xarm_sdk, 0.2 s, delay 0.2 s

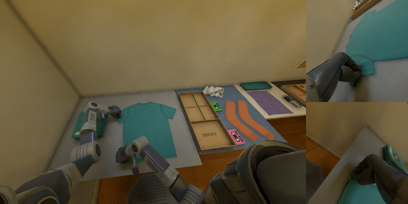R 269 141 18, 0 -2 -100, 1 100 -2, 0, tips 14 39 124, 22 50 125, 3 50 126, -13 48 122, -27 48 109. L 601 210 21, 3 -4 -100, -50 87 -5, 0, tips 14 -41 124, 21 -49 125, 2 -48 125, -13 -47 122, -27 -48 109. Base. Camera 110 -9 740, 65 -9 -76, -14 -99 0
right.set_servo_cartesian([269.3, 141.5, 18.0, -179.1, 0.1, 179.5])
right.set_gripper_position(0)
right.move_thumb(13.8, 38.5, 124.5)
right.move_index(21.7, 49.7, 125.5)
right.move_middle(3.3, 50.1, 126.2)
right.move_ring(-12.5, 47.5, 122.1)
right.move_little(-27.2, 48.4, 109.3)
left.set_servo_cartesian([600.6, 210.4, 20.6, -177.1, 0.5, -150.0])
left.set_gripper_position(0)
left.move_thumb(14.0, -40.5, 124.4)
left.move_index(20.9, -49.4, 125.3)
left.move_middle(1.9, -48.3, 125.2)
left.move_ring(-12.5, -47.1, 121.9)
left.move_little(-27.2, -48.4, 109.3)
base.move(0.0, 0.0, 0.0)

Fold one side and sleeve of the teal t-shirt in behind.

right.set_servo_cartesian([268.7, 135.3, 30.2, -182.9, 0.0, 179.5])
right.move_thumb(19.3, 70.8, 108.8)
right.move_index(19.2, 31.7, 116.6)
right.move_middle(4.7, 40.1, 120.8)
right.move_ring(-12.5, 47.3, 122.1)
right.move_little(-27.1, 48.4, 109.3)
left.set_servo_cartesian([599.3, 196.8, 56.2, -180.2, 3.3, -155.2])
left.move_thumb(19.4, -72.7, 108.1)
left.move_index(19.0, -31.2, 116.7)
left.move_middle(4.8, -38.9, 120.1)
left.move_little(-27.1, -48.4, 109.3)
base.move(0.0, 0.1, 0.0)
